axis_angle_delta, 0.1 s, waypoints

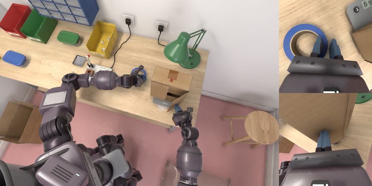R 692 99 149, 19 91 -36, 97 -24 -11, 0. L 627 406 31, 68 8 -72, 12 -99 0, 27. Camera 436 -20 1090, 11 31 -95, 88 -47 -5

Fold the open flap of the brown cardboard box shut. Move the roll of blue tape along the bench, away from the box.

right position: 0.5 3.6 0.0; rotation: -0.01 -0.03 1.00 3.6
left position: -0.1 0.0 -0.1; rotation: -0.88 -0.48 0.02 0.8; gripper: 0.1
